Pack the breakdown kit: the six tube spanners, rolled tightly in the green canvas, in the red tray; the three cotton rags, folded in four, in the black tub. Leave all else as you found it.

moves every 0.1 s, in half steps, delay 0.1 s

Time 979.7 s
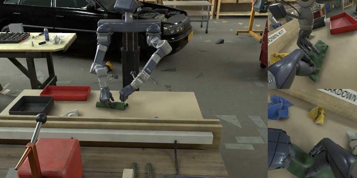C525 R460729656533592521484527405041t511493624i521549625m504548626r487550621l473549609e425694744 L479726666478596517586511549000t514460625i517451625m506456566r490460559l479461554e557645722

L507494507499482510500m500500497r500499498l500499498
L507494507498478511500m500499498
L506494508498476511500r499499499l500499499
L506494508498478511500m500499499r499499499
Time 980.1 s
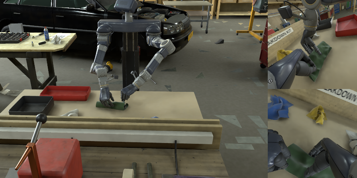C525 R460729656533592521484527405041t511493624i521549625m504548626r487550621l473549609e425694744 L480725667468594512576518562000t514460625i517450625m506456563r490459557l479460552e565644724

L506494508496478510500l500499499
L506496508496476510500r500499499l500499499
L506496508496476510500
L506496508495478509500r500499499
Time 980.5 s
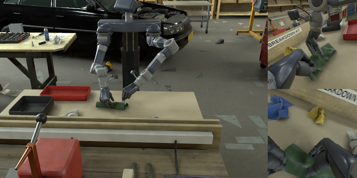C525 R460729656533592521484527405041t511493624i521549625m504548626r487550621l473549609e425694744 L481724668459591503563526574000t513460625i517450625m506455563r490458556l478458551e571645726

L505496510495478509500
L503496508496478507500
L505496507496478507500
L505496507496480507500
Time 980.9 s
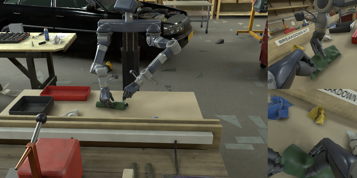C525 R460729656533592521484527405041t511493624i521549625m504548626r487550621l473549609e425694744 L482723669454589492548532582000t513460625i517451625m506455563r490457556l478458551e576647728

L503498506497486506500
L502498504499492504500
L500498503499496501500
hold
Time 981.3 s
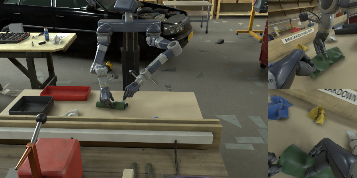C525 R460729656533592521484527405041t511493624i521549625m504548626r487550621l473549609e425694744 L482723669452587488540534585000t513460625i517451625m506455563r490457556l478458551e577649729

hold
R500496503 L500498506
R500496506 L500498508
R500494506 L502500510
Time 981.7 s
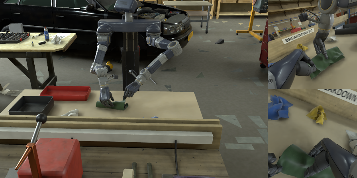C525 R460729656533592521484527405041t511493624i521549625m504548626r487550621l473549609e425694744 L482723670453587488541534585000t513460625i517451625m506455563r490457556l478458551e578649729

R500496506 L503500508
R500496506 L503500508
R502496507 L502500510
R502496507 L503500511
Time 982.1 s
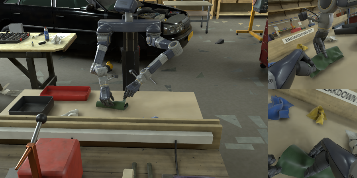C525 R460728657533592521484527405041t511493624i521549625m504548626r487550621l473549609e425694744 L483723672452587488540534585000t513460625i517451625m506455563r490457556l478458551e579649730

R500496508 L503500511
R500498508 L502502510
R502498507 L502502507
L502500507
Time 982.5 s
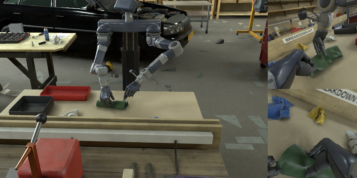C525 R461728658533592521484527405041t511493624i521549625m504548626r487550621l473549609e425695745 L483724673453587487541534585000t513460625i517451625m506455563r490457556l478458551e580650731

R500498503
L502500504
L500500503
R500498503
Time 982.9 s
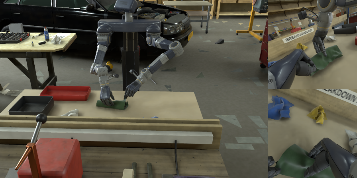C525 R461728658533592521484527405041t511493624i521549625m504548626r487550621l473549609e425695745 L483724674453587488541534585000t513460625i517451625m506455563r490457556l478458551e580650731

hold
hold
Ri500503501m500504500r500504500l499503500
Ri499504501m501504500r501504500
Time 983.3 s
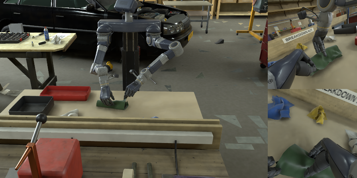C525 R461728658533592521484527405041t511493624i521550625m504549626r487551621l473550609e425695745 L483724674453587488541534585000t513460625i517451625m506455563r490457556l478458551e580650731

Ri499504501m501504500r501504500l498505501
Ri499504501m501504500r501504500l498507502
Ri500504501m500504500r501504500l498507502
Ri500504501m500504500r500504500l499506501
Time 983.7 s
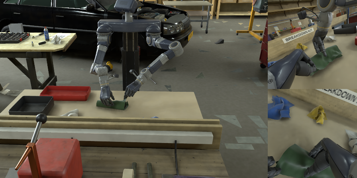C525 R461728658533592521484527405046t511493624i520553626m505555625r489556621l470557611e425695745 L483724674453587488541534585000t513460625i517451625m506455563r490457556l478458551e580650731

Ri500504501m500504500r500504500l500505500
Rm500504500r500504499l500505500
Ri500504501m500504500r500504500l500505500
Ri500504501m500504500r500505500l500506500
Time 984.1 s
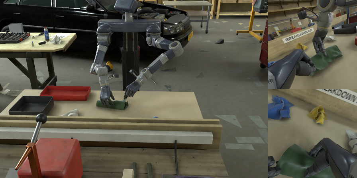C525 R461728658533592521484527405050t511493624i520556627m505559625r489561621l470564611e425695745 L483724674453587488541534585000t513460625i517451625m506455563r490457556l478458551e580650731

Ri500504501m500504500r500506501l500506500
Ri500504501m500504499r500506501l500506500
Ri500504501m500504499r499506501l501506500
R500498506497502500500i500504501m500504500r499506500l501506499
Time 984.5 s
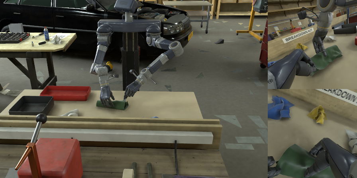C525 R461728658533592521484527405055t511493624i520561628m505564624r489569622l470572611e425695745 L483724674453587488541534585000t513460625i517451625m506455563r490457556l478458551e580650731

R503498508493504502500i500504500m500505500r499505500l501506499
R503498511490508502500i500504500m500506500r500506500l501506499 L500498503
R503498511487508502500m500506500r500506500l501507499
R503500511487508502500i501504501m500506501r500506500
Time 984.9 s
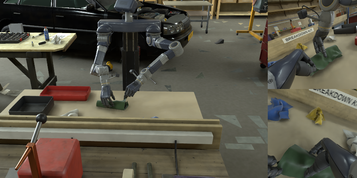C525 R461728659533594513479520404059t511493624i520562628m505571625r488576622l472579610e424700749 L483724674453587488541534585000t513460625i517451625m506455563r490457556l478458551e580650731

R505502510489508503500m500507501r500505500
R505502510489508503500i500504501m499506501
R505504510487506502500i500504500m499505500
R503508508489502503500i500504500
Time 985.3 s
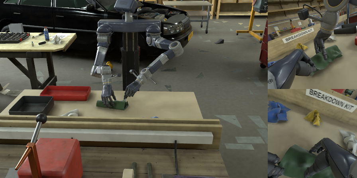C525 R462729661531595501473510404064t511493624i520565629m504579626r488581622l472582609e425704754 L483724674453587488541534585000t513460625i517451625m506455563r490457556l478458551e580650731

R502508507492500503500e495510514
R502510507493500502500i500504501e493508513
R502510507493500502500
R502512507493500502500i500504500
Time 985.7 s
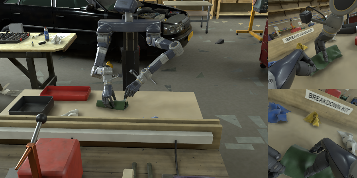C525 R463731661529596496473505404067t511493624i520569629m504580625r488581622l472582609e424707757 L483724674453587488541534585000t513460625i517451625m506455563r490457556l478458551e580650731

R502510504493500502500i500504500
R502508504494500503500i500504500
R502504504496500502500i500504500
R500502503i500504500
